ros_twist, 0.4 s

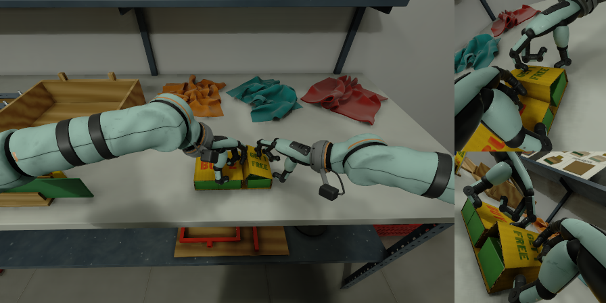R 582 -90 35, 14 49 -86, 65 61 45, 31, tips 13 9 91, 13 69 91, 5 36 63. L 552 -20 45, -23 -27 -93, -80 60 2, 30, tips 13 -10 91, 13 -69 91, 5 -37 63. Base. Head 0 26. Camera 258 -1 404, 71 0 -70, 0 -100 0

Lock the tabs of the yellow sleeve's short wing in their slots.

right_twist: {linear: {x: -0.003, y: 0.002, z: 0.001}, angular: {x: 0.00, y: 0.00, z: 0.00}}
right_gripper: {position: 0.031}
right_thumb: {thumb_x: 0.000, thumb_y: 0.000, thumb_z: 0.000}
right_index: {index_x: 0.000, index_y: 0.003, index_z: 0.000}
right_middle: {middle_x: 0.000, middle_y: 0.000, middle_z: 0.000}
left_twist: {linear: {x: 0.000, y: 0.001, z: -0.002}, angular: {x: 0.00, y: 0.00, z: 0.00}}
left_gripper: {position: 0.030}
left_thumb: {thumb_x: 0.000, thumb_y: 0.000, thumb_z: 0.000}
left_index: {index_x: 0.000, index_y: 0.000, index_z: 0.000}
left_middle: {middle_x: 0.000, middle_y: 0.000, middle_z: 0.000}
cmd_vel: {linear: {x: 0.000, y: 0.000}, angular: {z: 0.000}}
head: {pan: 0.00, tilt: 0.00}
